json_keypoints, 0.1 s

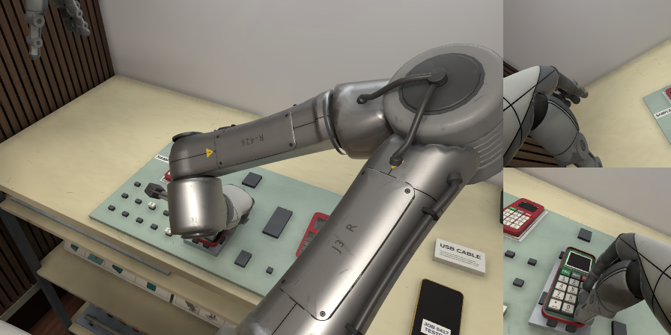R 497 -88 41, 12 20 -97, 96 -28 6, 0, tips 18 40 123, 19 60 124, 7 47 75, -10 44 66. L 595 263 323, 0 0 -100, -100 0 0, 104, tips 9 10 133, 25 -112 135, 7 -113 135, -11 -113 131. Camera 25 -299 628, 73 23 -65, 32 -95 2
{"right": {"points": [482.3, -112.1, 157.3, 487.4, -85.4, 40.0, 506.5, -91.0, 41.3], "thumb": [18.0, 40.3, 122.5], "index": [19.0, 60.2, 124.5], "middle": [6.8, 47.5, 75.1], "ring": [-10.4, 44.4, 66.3]}, "left": {"points": [595.3, 262.7, 443.0, 533.3, 262.6, 323.1, 657.0, 262.7, 322.9], "thumb": [8.8, 9.9, 133.1], "index": [24.9, -112.5, 134.8], "middle": [6.5, -112.6, 135.3], "ring": [-11.3, -113.2, 131.3]}}

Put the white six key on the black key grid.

{"right": {"points": [482.8, -110.7, 156.5, 487.8, -83.9, 39.2, 507.0, -89.5, 40.5], "thumb": [18.0, 44.2, 121.0], "index": [19.5, 56.5, 122.5], "middle": [6.6, 47.4, 75.7], "ring": [-10.4, 44.4, 66.2]}, "left": {"points": [595.3, 262.6, 443.0, 533.2, 262.6, 323.2, 656.9, 262.6, 322.9]}}
